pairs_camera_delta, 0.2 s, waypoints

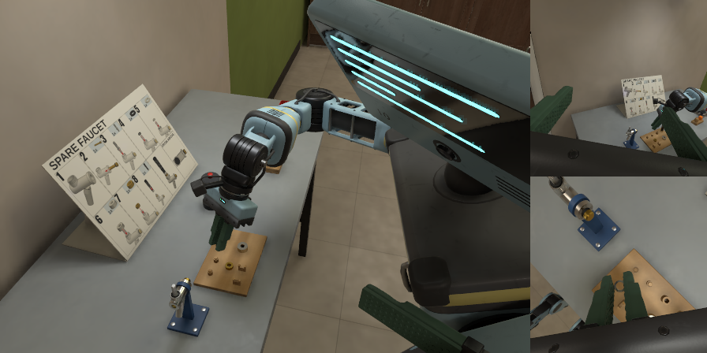R -103 142 885, -31 89 35, -68 -46 57, 13. L 42 115 270, -71 -38 59, 70 -32 64, 110. Base. Camera 795, 1 -79 -62

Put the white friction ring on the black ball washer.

R: position x=-41 y=+9 z=-94 rotation rx=+0.0 ry=+0.6 rz=+0.6 grip=-3 | L: position x=+0 y=+0 z=+0 rotation rx=+0.0 ry=+0.0 rz=+0.0 | base forward=+0 left=+0 turn_left=+0.0
